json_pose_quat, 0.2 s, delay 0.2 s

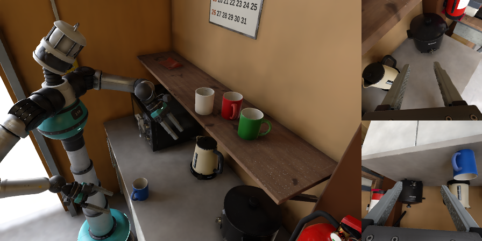R 306 -203 182, 74 29 -61, -36 93 0, 80. L 560 28 458, 67 -6 -74, -10 -99 -1, 48. Camera 790 -709 1055, -23 79 -57, 96 29 0
{"right": {"position": [0.306, -0.203, 0.182], "rotation": [0.434, -0.163, 0.882, 0.083], "gripper": 0.080}, "left": {"position": [0.560, 0.028, 0.458], "rotation": [0.016, 0.932, -0.049, 0.358], "gripper": 0.048}}

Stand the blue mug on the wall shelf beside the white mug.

{"left": {"position": [0.500, 0.024, 0.374], "rotation": [0.023, 0.931, -0.069, 0.358]}}
